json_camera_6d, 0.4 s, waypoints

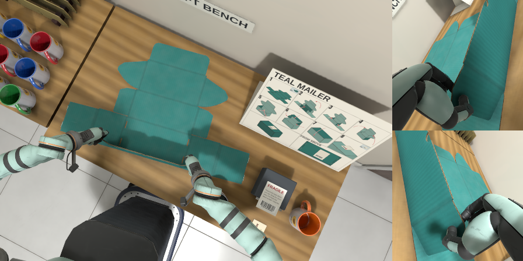R -16 121 999, -1 10 99, -35 -93 9, 0, tips 19 30 91, 16 42 92, 6 38 52. L -342 25 1015, 2 11 99, -81 58 -5, 0, tips 20 -30 90, 16 -42 91, 5 -38 53. Base. Camera 1090, -1 -11 -99
{"right": {"position": [-0.016, 0.121, 0.999], "rotation": [-0.935, 0.351, -0.047, -0.354, -0.931, 0.088], "gripper": 0.000, "thumb": [0.019, 0.030, 0.091], "index": [0.016, 0.042, 0.092], "middle": [0.006, 0.038, 0.052]}, "left": {"position": [-0.342, 0.025, 1.015], "rotation": [0.581, 0.808, -0.099, -0.813, 0.579, -0.051], "gripper": 0.000, "thumb": [0.020, -0.030, 0.090], "index": [0.016, -0.042, 0.091], "middle": [0.005, -0.038, 0.053]}, "base": [0.000, 0.000, 0.000]}

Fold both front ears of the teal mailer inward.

{"right": {"position": [-0.040, 0.100, 1.006], "rotation": [-0.793, 0.606, -0.059, -0.609, -0.789, 0.082], "gripper": 0.000, "thumb": [0.016, 0.044, 0.083], "index": [0.019, 0.030, 0.083], "middle": [0.006, 0.038, 0.052]}, "left": {"position": [-0.333, 0.009, 1.020], "rotation": [0.306, 0.946, -0.103, -0.952, 0.305, -0.028], "gripper": 0.000, "thumb": [0.016, -0.043, 0.082], "index": [0.019, -0.030, 0.082], "middle": [0.005, -0.038, 0.053]}, "base": [0.000, 0.000, 0.000]}
